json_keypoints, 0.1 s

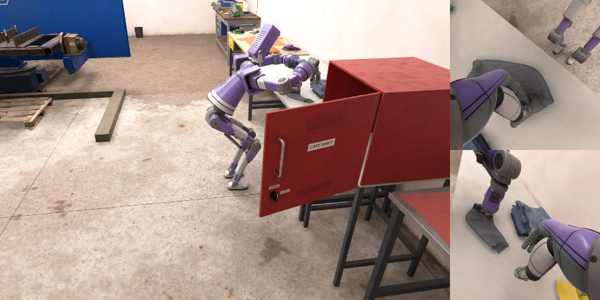R 510 -245 993, 6 7 -100, 64 76 9, 42, tips 15 18 125, 21 75 125, 4 75 126, -12 76 122. L 498 70 857, 13 61 -78, 17 76 62, 0, tips 15 -44 121, 20 -57 125, 4 -55 123, -12 -53 121. Base. Camera -467 -2408 1742, 13 86 -50, 99 -15 0
{"right": {"points": [502.8, -254.1, 1112.5, 490.0, -268.8, 990.2, 529.8, -221.9, 995.9], "thumb": [14.6, 18.5, 124.6], "index": [20.9, 75.1, 125.4], "middle": [4.0, 75.3, 125.6], "ring": [-12.4, 75.6, 121.8]}, "left": {"points": [482.9, -2.9, 951.0, 500.0, 77.7, 863.2, 496.6, 62.4, 850.8], "thumb": [15.1, -43.9, 121.4], "index": [20.5, -57.3, 124.6], "middle": [4.0, -54.6, 123.3], "ring": [-12.4, -53.1, 121.3]}, "base": [0.0, 0.0, 0.000]}

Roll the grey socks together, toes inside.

{"right": {"points": [502.8, -254.2, 1112.7, 490.0, -268.9, 990.3, 529.8, -222.0, 996.2], "thumb": [14.7, 18.2, 124.6], "index": [20.9, 74.7, 125.4], "middle": [4.1, 75.4, 125.6], "ring": [-12.4, 75.3, 121.7]}, "left": {"points": [482.6, -23.0, 940.2, 498.9, 67.4, 862.3, 496.3, 53.5, 848.2], "thumb": [16.8, -51.8, 118.4], "index": [20.1, -49.3, 121.6], "middle": [4.0, -53.6, 122.8], "ring": [-12.4, -53.6, 121.4]}, "base": [0.1, 0.0, 0.000]}
